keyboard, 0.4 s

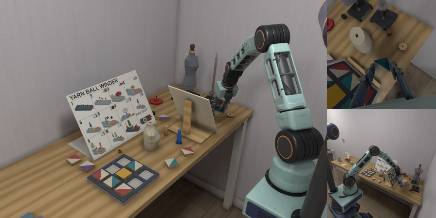R 307 739 1383, -9 93 37, 97 1 23, 47. Base. Camera 832, 1 48 88, 100 -3 0

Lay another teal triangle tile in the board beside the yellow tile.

> a19 r88 s11 q7 x9
